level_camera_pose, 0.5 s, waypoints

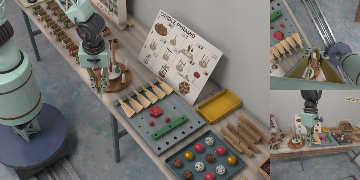R -166 1150 1013, 1 100 -2, -100 1 1, 12. Base. Camera 1281, -1 75 66, 100 1 0
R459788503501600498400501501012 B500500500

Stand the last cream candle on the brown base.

R448792538500600500400500501000
